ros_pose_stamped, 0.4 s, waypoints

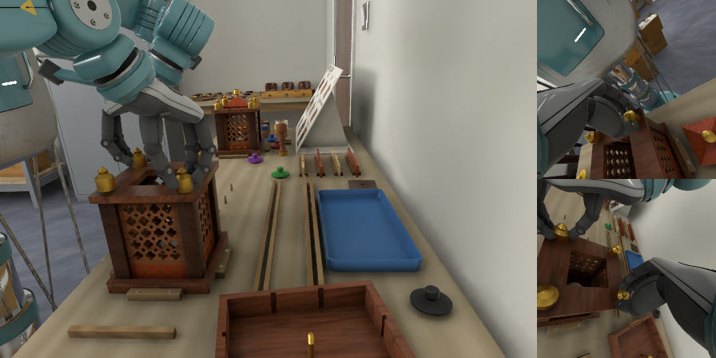R 429 -53 999, 0 0 -100, 61 79 0, 16, tips 14 32 124, 24 63 125, 7 63 125. L 318 61 999, -1 0 -100, 98 21 0, 17, tips 15 -31 124, 24 -62 125, 6 -63 125. Base. Camera 590 -494 1153, -9 94 -34, 100 8 -5
right_pose: {position: {x: 0.4287, y: -0.0527, z: 0.9990}, orientation: {x: -0.320, y: -0.947, z: -0.001, w: 0.002}}
right_gripper: {position: 0.0159}
right_thumb: {thumb_x: 0.0145, thumb_y: 0.0319, thumb_z: 0.1242}
right_index: {index_x: 0.0244, index_y: 0.0625, index_z: 0.1251}
right_middle: {middle_x: 0.0069, middle_y: 0.0631, middle_z: 0.1250}
left_pose: {position: {x: 0.3182, y: 0.0608, z: 0.9985}, orientation: {x: -0.629, y: -0.778, z: 0.001, w: 0.002}}
left_gripper: {position: 0.0170}
left_thumb: {thumb_x: 0.0151, thumb_y: -0.0305, thumb_z: 0.1242}
left_index: {index_x: 0.0240, index_y: -0.0624, index_z: 0.1255}
left_middle: {middle_x: 0.0064, middle_y: -0.0626, middle_z: 0.1253}
base: {forward: 0.0000, left: 0.0000, turn_left: 0.000}

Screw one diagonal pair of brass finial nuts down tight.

right_pose: {position: {x: 0.4287, y: -0.0531, z: 0.9991}, orientation: {x: -0.323, y: -0.946, z: 0.000, w: 0.002}}
right_gripper: {position: 0.0014}
right_thumb: {thumb_x: 0.0184, thumb_y: 0.0614, thumb_z: 0.1121}
right_index: {index_x: 0.0219, index_y: 0.0473, index_z: 0.1204}
right_middle: {middle_x: 0.0054, middle_y: 0.0499, middle_z: 0.1192}
left_pose: {position: {x: 0.3177, y: 0.0615, z: 1.0013}, orientation: {x: -0.763, y: -0.647, z: 0.002, w: 0.003}}
left_gripper: {position: 0.0014}
left_thumb: {thumb_x: 0.0161, thumb_y: -0.0481, thumb_z: 0.1179}
left_index: {index_x: 0.0224, index_y: -0.0524, index_z: 0.1224}
left_middle: {middle_x: 0.0061, middle_y: -0.0536, middle_z: 0.1213}
base: {forward: 0.0001, left: 0.0001, turn_left: 0.000}
